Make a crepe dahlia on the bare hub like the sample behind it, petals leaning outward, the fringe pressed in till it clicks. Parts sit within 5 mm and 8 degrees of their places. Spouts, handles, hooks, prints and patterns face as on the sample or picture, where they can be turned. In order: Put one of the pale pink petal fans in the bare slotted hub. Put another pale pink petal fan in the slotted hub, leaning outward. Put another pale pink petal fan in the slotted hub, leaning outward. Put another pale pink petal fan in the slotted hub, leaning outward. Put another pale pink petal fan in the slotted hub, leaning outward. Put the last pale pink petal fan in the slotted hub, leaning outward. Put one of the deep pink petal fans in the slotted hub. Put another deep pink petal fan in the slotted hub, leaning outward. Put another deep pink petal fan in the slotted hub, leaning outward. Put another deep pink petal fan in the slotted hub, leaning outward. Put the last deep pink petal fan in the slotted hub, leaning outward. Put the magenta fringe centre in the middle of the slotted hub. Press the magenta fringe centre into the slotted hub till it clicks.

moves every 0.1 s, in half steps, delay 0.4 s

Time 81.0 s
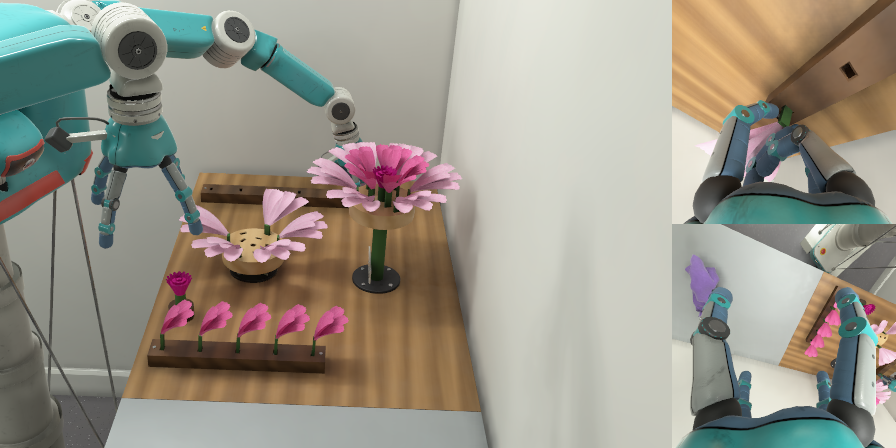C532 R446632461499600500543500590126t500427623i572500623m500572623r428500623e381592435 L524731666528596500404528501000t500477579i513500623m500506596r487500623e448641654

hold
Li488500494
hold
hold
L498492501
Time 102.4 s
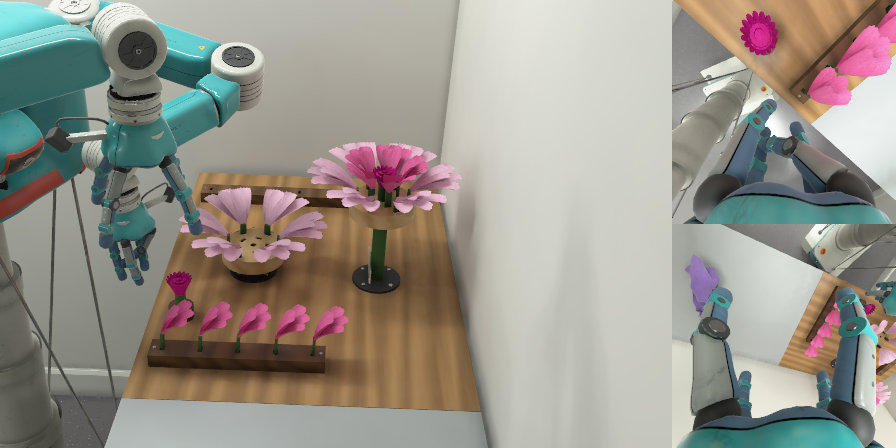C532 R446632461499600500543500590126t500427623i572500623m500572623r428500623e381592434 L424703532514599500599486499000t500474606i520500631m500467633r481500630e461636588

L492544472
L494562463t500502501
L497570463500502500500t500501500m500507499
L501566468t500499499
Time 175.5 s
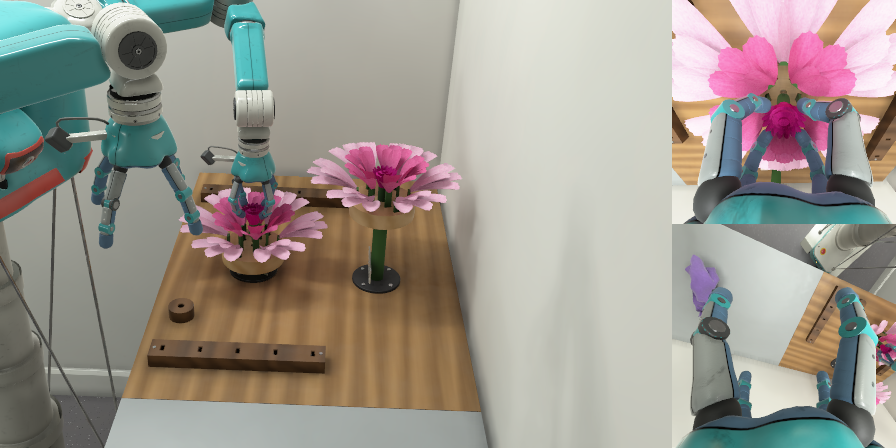C532 R446632461499600500543500590126t500427623i572500623m500572623r428500623e380592434 L467706593498600502429497571043t500528623i528500623m500472623r472500623e450620654

L498508501
L498508501
L498506501
hold
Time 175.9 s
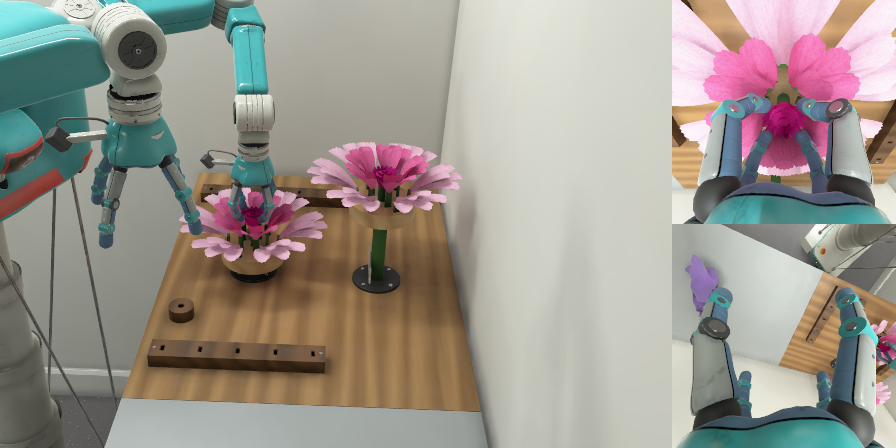C532 R446632461499600500543500590126t500427623i572500623m500572623r428500623e380592434 L467709593498600502430497571043t500528623i528500623m500472623r472500623e451621653

hold
Lt500492497i488501496m500511497r511501496
Lt500496499i495500499m500505499r505500499
Lt500501500i501500500m500499500r499500500
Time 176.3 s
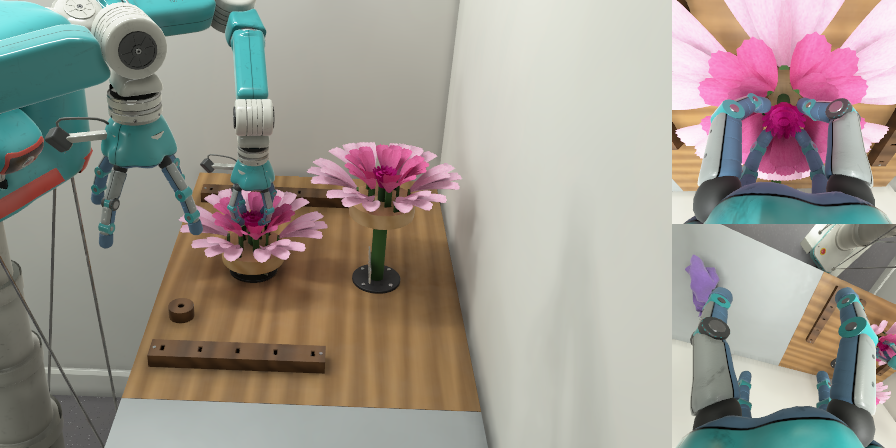C532 R446632461499600500543500590126t500427623i572500623m500572623r428500623e380592434 L467710593498600502430497571043t500528623i528500623m500472623r472500623e451622653

Lt500502500i502500500m500498500r498500500
Lt500503500i503500500m500497500r497500500
Lt500504500i503500500m500496500r496500500
L500498500i504500500m500496500
Li503500500m500495500r496500500
hold
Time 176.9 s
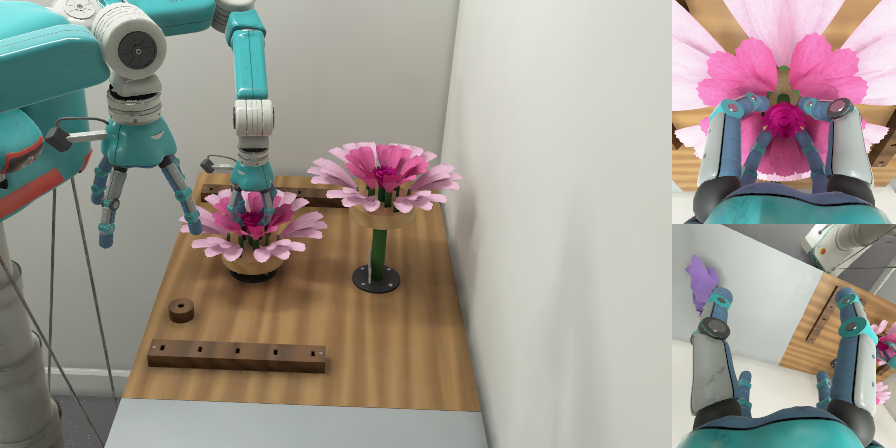C532 R446632461499600500543500590126t500427623i572500623m500572623r428500623e380592434 L467710593498600502429497571047t500531623i530500623m500470623r469500623e451622653

Lm500495500
Lm500495500r497500500
Lm500494501
Lm500494501
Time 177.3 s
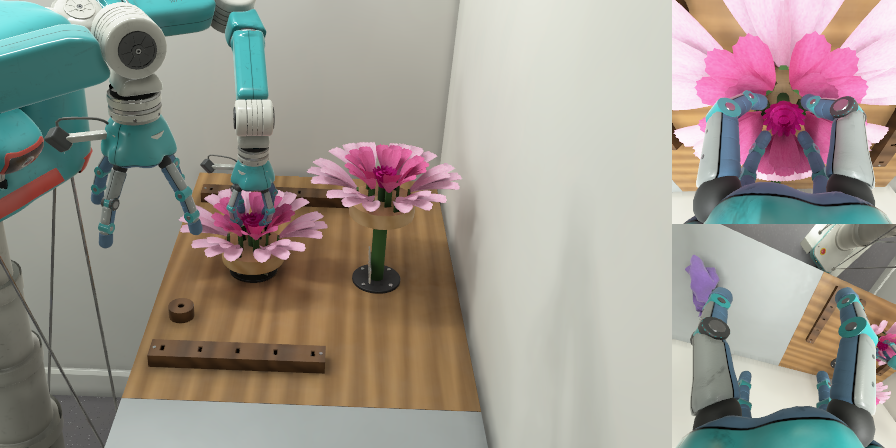C532 R446632461499600500543500590126t500427623i572500623m500572623r428500623e380592434 L467710593498600502429497571052t500533623i533500623m500468622r467500623e451622653

L498494501m500493501
L500488500r497500500
L500484500
L498482501m500499500r500500501
L498486501m500503500r501500500
Lt500501500i501500500
Lr501500500
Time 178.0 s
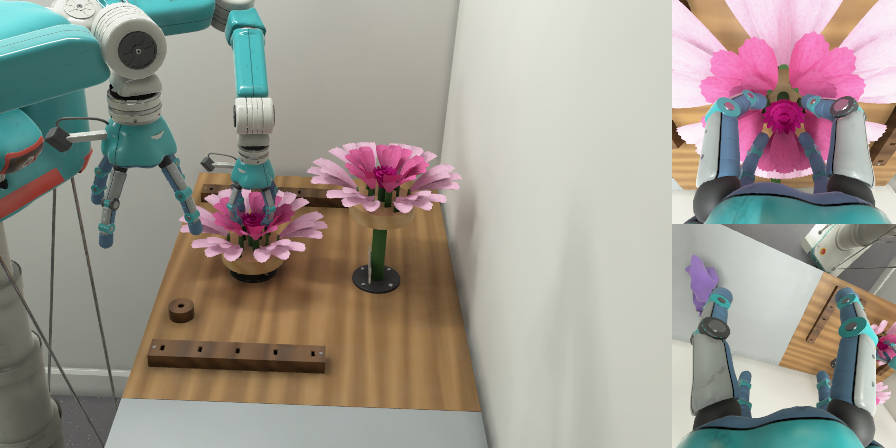C532 R446632461499600500543500590126t500427623i572500623m500572623r428500623e380592434 L467709593498600502429497571057t500533623i533500623m500463623r465500623e451621653

hold
Lt500498500i498500500m500502500r501500500
Lt500490500i490500500m500510500r510500500
Lt500488500i488500500m500512500r512500500
Lt500488500i488500500m500512500r512500500
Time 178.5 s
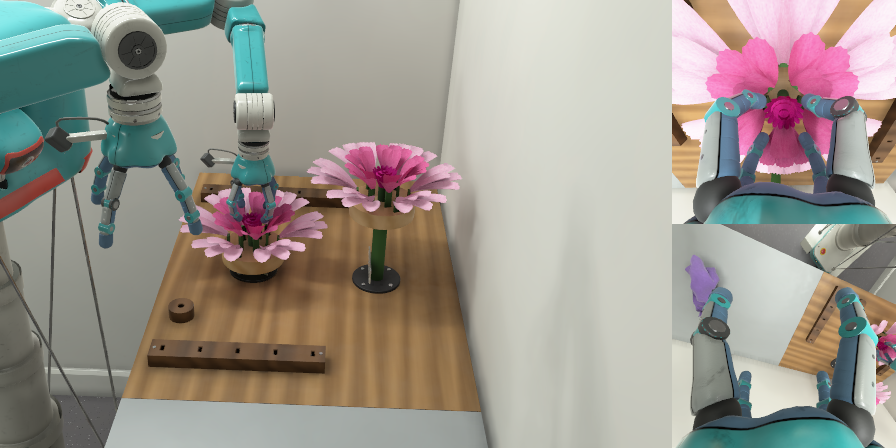C532 R446632461499600500543500590126t500427623i572500623m500572623r428500623e380592434 L467707593498600502429497571054t500533623i533500623m500466623r466500623e450620654

Lt500488500i487500500m500512500r512500500
Lt500498499i496500499m500504499r504500499
Lt500488495i482500492m500518492r518500492
Lt500497500i496500500m500505500r505500500
Lt500490496i486500494m500513494r513500494
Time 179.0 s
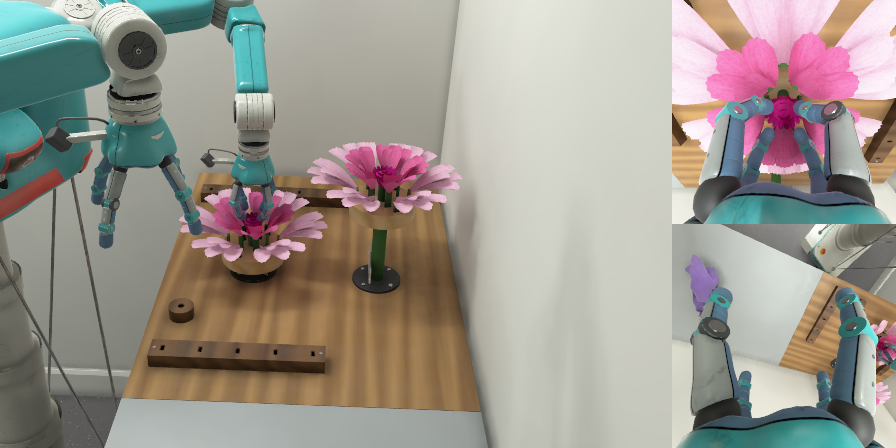C532 R446632461499600500543500590126t500427623i572500623m500572623r428500623e380592434 L467707593498600502429497571026t500519623i520500624m500479623r479500623e450621654

Lt500504502i506500503m500494503r494500503
Lt500497499i495500498m500505498r505500498
Lt500488493i483500489m500517490r517500490
Lt500502501i503500502m500497502r497500502
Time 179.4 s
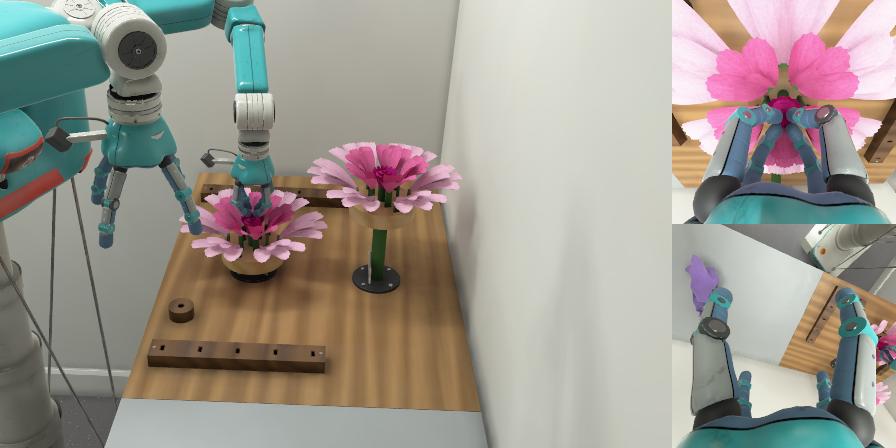C532 R446632461499600500543500590126t500427623i572500623m500572623r428500623e380592434 L467707593498600502429497571011t500513621i511500621m500488621r488500621e450621654

Lt500496498i493500497m500507497r507500497
Lt500506504i509500505m500493504r492500505
L498500501
L498504501t500505503
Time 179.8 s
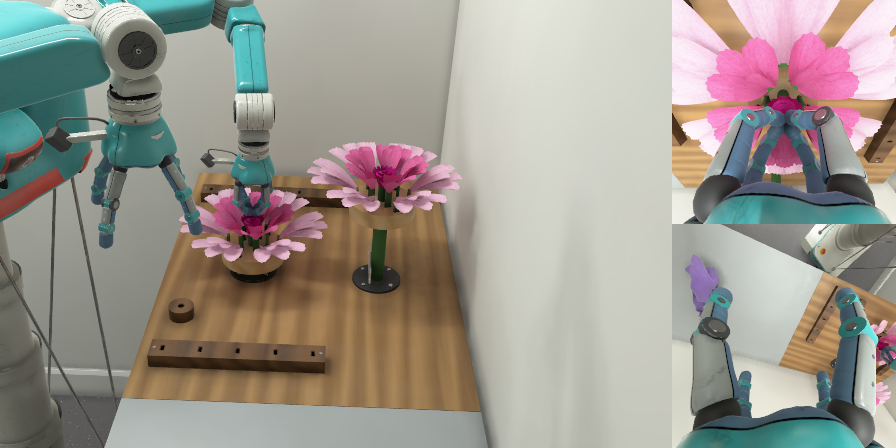C532 R446632461499600500543500590126t500427623i572500623m500572623r428500623e380592434 L467707593498600502429497571006t500511620i508500620m500491620r491500620e450621654

L498506501i504500501
L498506501
L498508501
L496510502
L496514502m500498501
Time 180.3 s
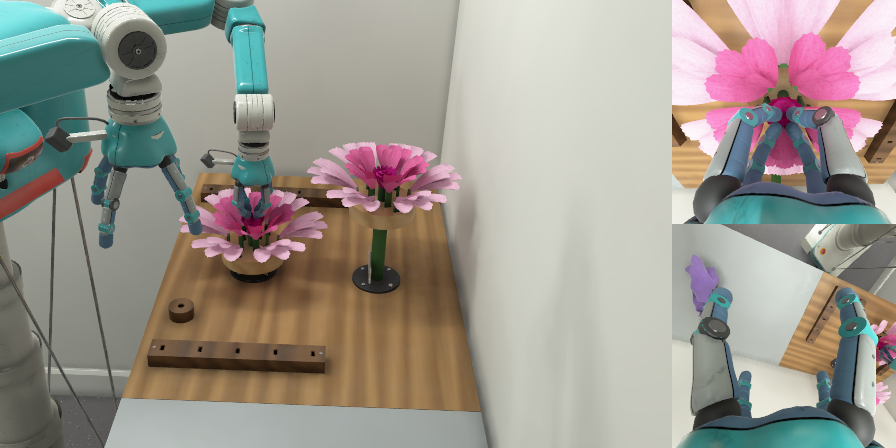C532 R446632461499600500543500590126t500427623i572500623m500572623r428500623e380592434 L467708593498600502430497571015t500514623i514500623m500486623r486500623e451621654

L496516502
L496520505m500498502r499500501
L496522502
L496526502i500500501m500497503
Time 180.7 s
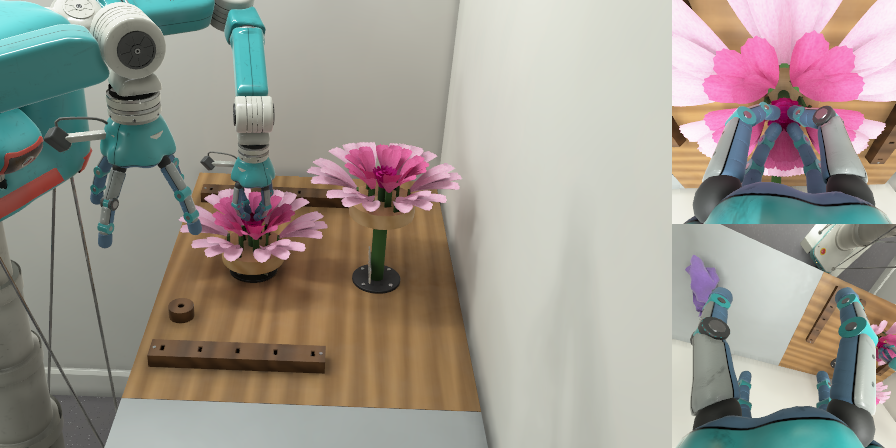C532 R446632461499600500543500590126t500427623i572500623m500572623r428500623e380592434 L467709593499600502430498571015t500515623i515500623m500487622r486500623e451622653

L501500502500500500500
L499498503499500503500m500496503r498500502
Lr499500501
hold
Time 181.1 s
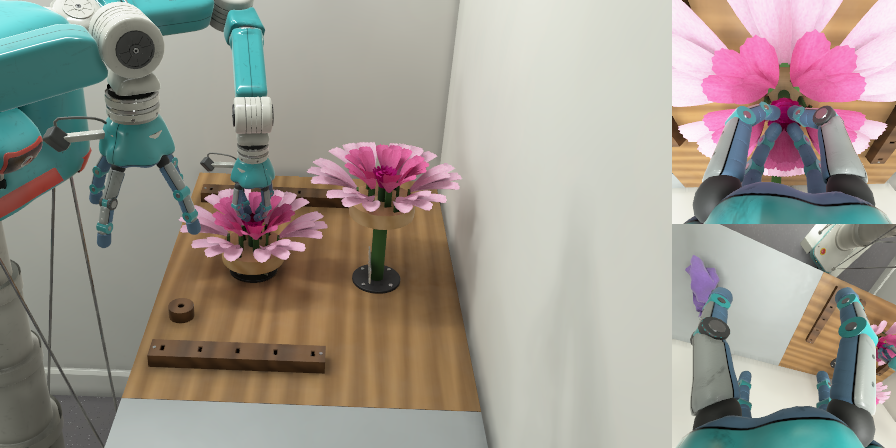C532 R445632461500600500543500590126t500427623i572500623m500572623r428500623e380592434 L467709593499600502429498571015t500515623i515500623m500487622r486500622e451622653

hold
Lr501500500
L496500500501500502500t500504500i504500500m500492502r496500500
L494488501t500513500i513500500m500481501r486500499
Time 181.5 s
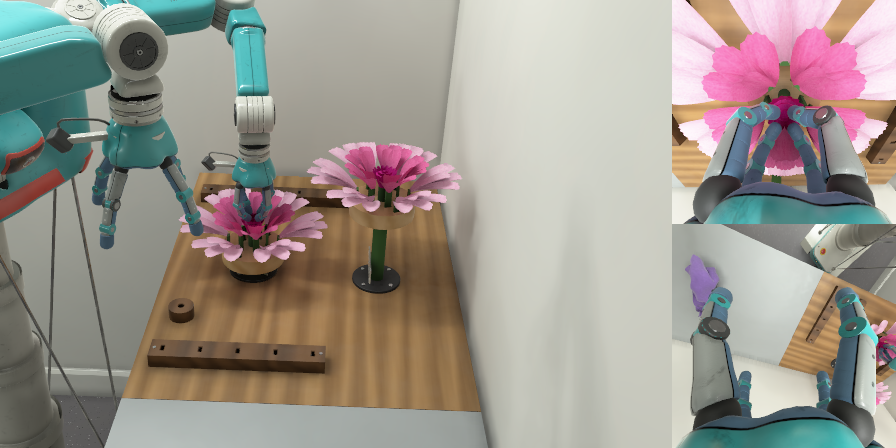C532 R446632461499600500543500590126t500427623i572500623m500572623r428500623e380592434 L467709593499600501429498571015t500515623i515500624m500486623r485500624e450622654

L493470499t500521500i521500500m500470499r477500499
L492446493499500498500t500526500i527500500m500470498r473500500
L485432481t500527500i529500500m500474499r472500500
L475426461499500498500t500527499i530500499m500476499r472500499
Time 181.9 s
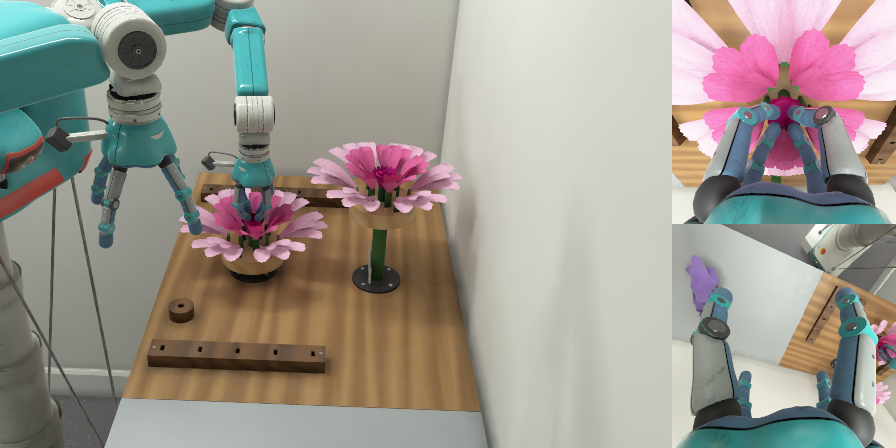C532 R446632461499600500543500590126t500427623i572500623m500572623r428500623e380592434 L467708593498600502429497571025t500519623i518500624m500480624r482500624e450621654

L463428441t500528499i530500499m500475500r471500499
L452438421t500519500i524500499m500479499r476500499
L448448412e538490431
L451456417t500506500m500494500
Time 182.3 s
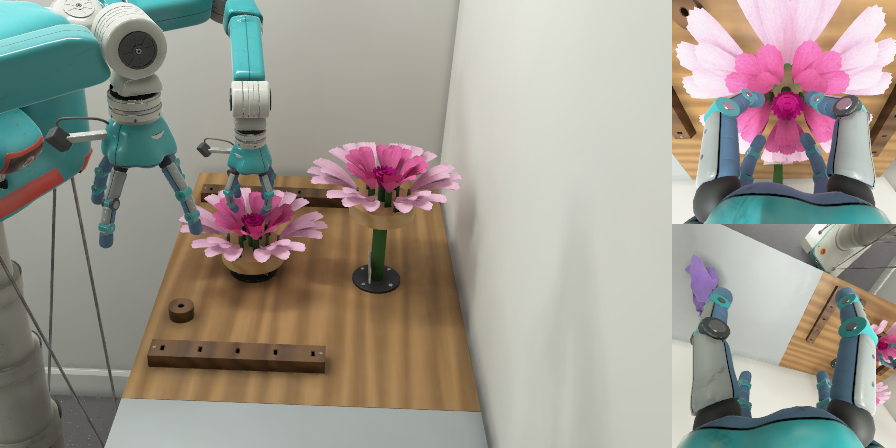C532 R446632461499600500543500590126t500427623i572500623m500572623r428500623e380592434 L465697590499600501429498571081t500546624i544500624m500452623r455500624e450616654

L456462433m500498500
L469472453
L481482472
L491492487
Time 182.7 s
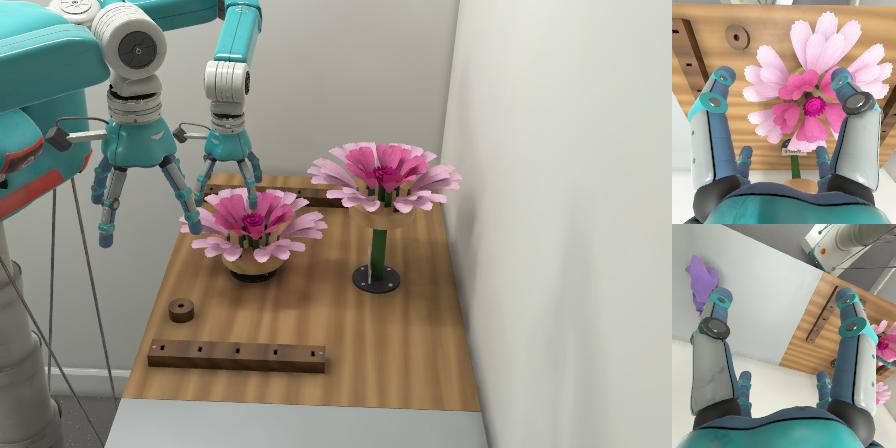C532 R446632461499600500543500590126t500427623i572500623m500572623r428500623e380592434 L455685573499600501429499571126t500569624i572500623m500428623r428500623e457614640

hold
hold
hold
hold
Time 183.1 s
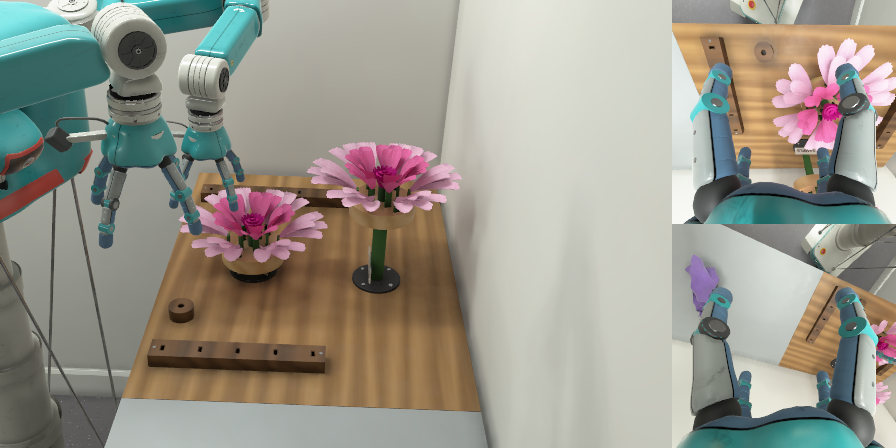C532 R446632461499600500543500590126t500427623i572500623m500572623r428500623e380592434 L449680563499600501429498571126t500573623i573500623m500427623r427500623e460613633

hold
hold
hold
hold
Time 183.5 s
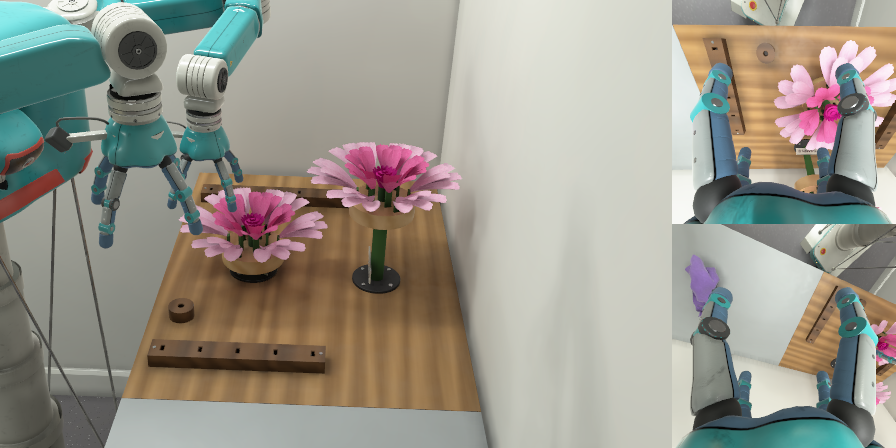C532 R446632461499600500543500590126t500427623i572500623m500572623r428500623e380592434 L449680563499600501429498571126t500573623i573500623m500427623r427500623e460613633

hold
hold
hold
L498496501
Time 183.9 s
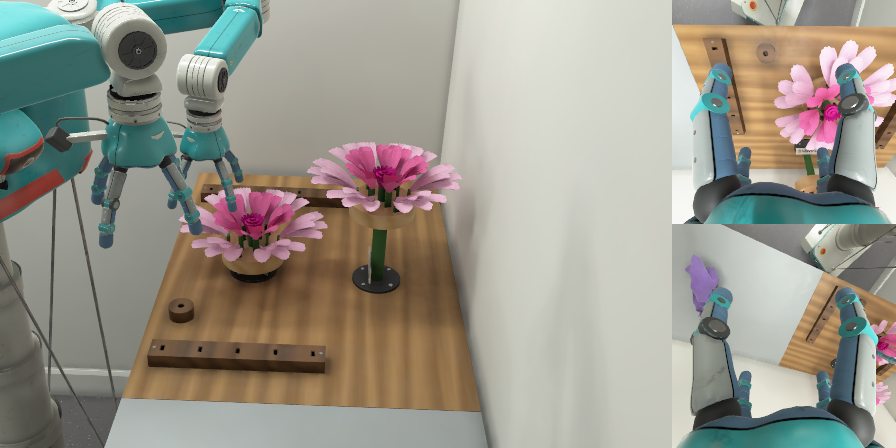C532 R446632461499600500543500590126t500427623i572500623m500572623r428500623e380592434 L449680563499600501429498571126t500573623i573500623m500427623r427500623e460613633

done
